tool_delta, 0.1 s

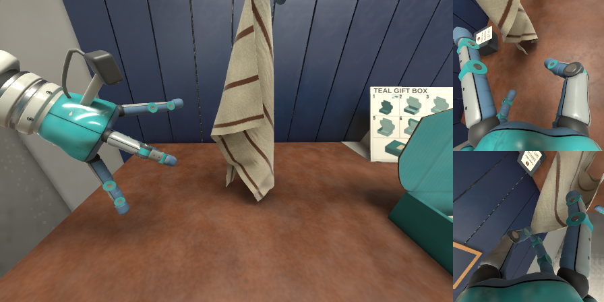R 57 -143 320, -21 69 69, -96 0 -29, 0, tips 0 0 123, 76 0 122, 0 8 126, -75 0 122. L -113 124 219, 64 65 40, 66 -20 -72, 70, tips 0 42 124, 93 0 111, 0 -42 124, -95 0 110. Base. Head 0 28. Camera 323, 0 47 88, 100 0 0

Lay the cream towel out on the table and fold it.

R500500500t500517488i501500500m500470479r500500500 L500500500500500500501t500500500i503500497m500500500r498500498 B500500500 E500500
